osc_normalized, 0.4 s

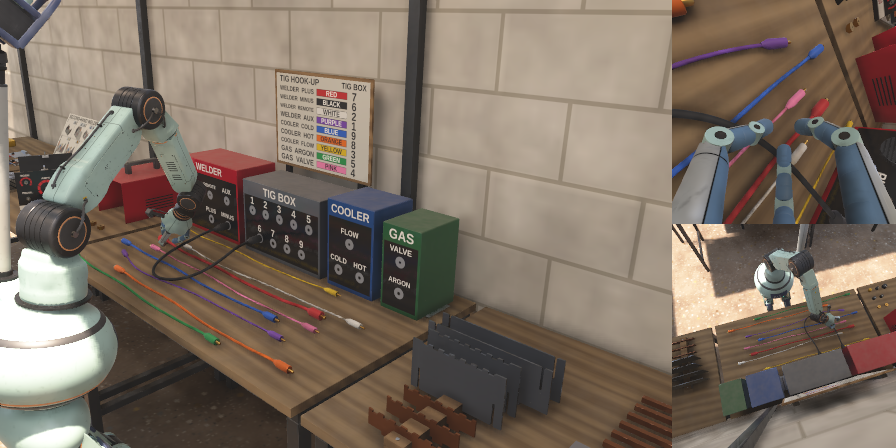R 444 326 67, 2 68 -74, 88 33 33, 29, tips 0 -23 146, 20 11 147, -19 11 146. Base. Camera -529 -1393 782, 68 66 -33, 70 -71 1

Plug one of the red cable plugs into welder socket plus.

[0.009, 0.221, -0.054, -0.013, 0.003, 0.016, 0.59, 0.000, 0.000, 0.000, 0.000, 0.000, 0.000, 0.000, 0.000, 0.000, 0.000, 0.000, 0.000]
